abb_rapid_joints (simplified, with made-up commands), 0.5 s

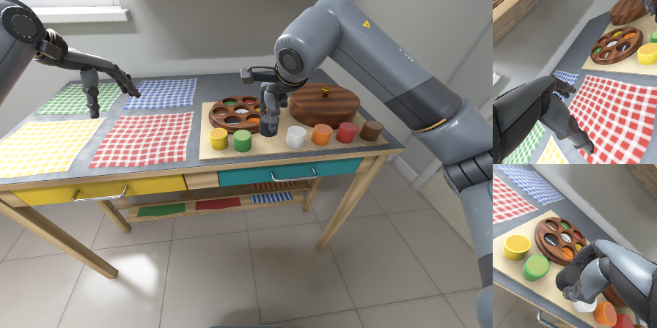R joints 70 50 -37 99 -122 93 -136, 576 -60 870, 0 -1 -100, 99 13 0, 43, tips 17 16 124, 26 76 125, 6 74 125, -13 41 57. L joints 43 68 -8 103 79 -88 7, 602 331 906, 0 0 -100, -91 42 0, 96, tips 17 13 122, 29 -106 123, 6 -107 125, -18 -107 121. Torso joints 395. Base. Head 0 45. Camera 131 0 1153, 71 0 -71, 0 -100 0
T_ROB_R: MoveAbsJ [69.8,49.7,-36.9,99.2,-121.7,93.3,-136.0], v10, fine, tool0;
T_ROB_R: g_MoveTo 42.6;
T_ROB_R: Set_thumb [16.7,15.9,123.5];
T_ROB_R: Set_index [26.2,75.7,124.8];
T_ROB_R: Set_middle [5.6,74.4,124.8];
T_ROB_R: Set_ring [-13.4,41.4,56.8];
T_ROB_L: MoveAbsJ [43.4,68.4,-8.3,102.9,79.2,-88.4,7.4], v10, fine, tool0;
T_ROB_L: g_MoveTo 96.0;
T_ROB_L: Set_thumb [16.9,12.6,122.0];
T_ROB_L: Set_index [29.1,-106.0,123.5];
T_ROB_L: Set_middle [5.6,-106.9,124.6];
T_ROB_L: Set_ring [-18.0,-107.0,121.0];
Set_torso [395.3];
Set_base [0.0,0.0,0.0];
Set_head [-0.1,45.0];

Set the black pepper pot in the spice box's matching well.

T_ROB_R: MoveAbsJ [78.7,38.3,-41.9,82.6,-125.5,91.0,-138.2], v200, fine, tool0;
T_ROB_R: g_MoveTo 27.6;
T_ROB_R: Set_thumb [18.7,33.0,120.5];
T_ROB_R: Set_index [25.2,67.1,123.6];
T_ROB_R: Set_middle [5.6,65.8,122.7];
T_ROB_R: Set_ring [-13.4,43.3,56.0];
T_ROB_L: MoveAbsJ [43.3,68.4,-8.2,102.9,79.2,-88.4,7.4], v10, fine, tool0;
Set_head [0.0,45.0];
